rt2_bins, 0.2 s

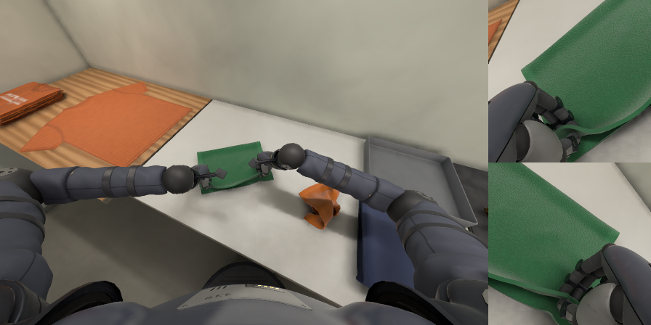R 497 -68 27, -9 9 -99, 96 28 -6, 3, tips 15 41 122, 21 58 124, 4 58 124, -13 56 122, -28 58 109. L 441 136 27, -5 -11 -99, -99 -10 6, 0, tips 16 -45 121, 20 -59 124, 4 -59 123, -13 -58 121, -27 -60 109. Base. Head 0 52. Camera 126 0 568, 62 0 -78, 0 -100 0

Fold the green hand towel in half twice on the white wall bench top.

0 128 128 128 129 122 128 255 128 128 128 128 128 128 128 128 128 128 128 128 128 127 128 128 128 128 128 122 128 255 127 127 128 128 129 128 128 129 128 128 129 128 128 129 128 128 128 128 128 128
